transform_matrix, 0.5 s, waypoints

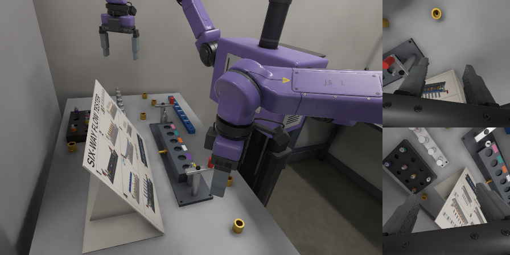R 447 -292 330, 0 1 -100, -78 63 1, 94. L 413 250 200, 0 0 -100, 78 63 0, 58. Base. Camera 678 482 534, -50 -69 -53, -84 54 10
right matrix: -0.628 -0.779 -0.003 0.447 -0.779 0.628 0.006 -0.292 -0.002 0.006 -1.000 0.330; gripper: 0.094
left matrix: -0.629 0.777 0.004 0.413 0.777 0.629 -0.004 0.250 -0.005 0.000 -1.000 0.200; gripper: 0.058
base: 0.000 0.000 0.000

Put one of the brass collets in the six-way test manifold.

right matrix: -0.311 -0.950 -0.002 0.400 -0.950 0.311 0.002 -0.330 -0.001 0.003 -1.000 0.331
left matrix: -0.088 0.996 0.003 0.363 0.996 0.088 -0.002 0.271 -0.002 0.003 -1.000 0.118
